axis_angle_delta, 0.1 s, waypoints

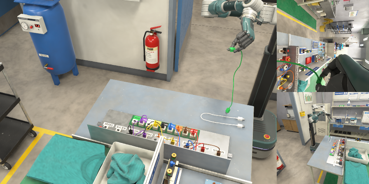R 563 -315 1306, 41 -58 -70, 82 58 1, 5, tips 16 34 124, 16 62 126, 7 45 65, -10 42 58, -22 42 52. Base. Camera 1664 -370 2003, -68 -27 -68, -32 94 -5

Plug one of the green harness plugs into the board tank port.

position: 0.0 0.0 0.0; gripper: 0.0; thumb: 0.0 0.8 -0.2; index: 0.1 -0.8 -0.2; middle: 0.0 0.0 -0.1; ring: 0.0 0.1 -0.1; little: 0.1 0.0 0.1
base: 0.0 -0.1 0.0
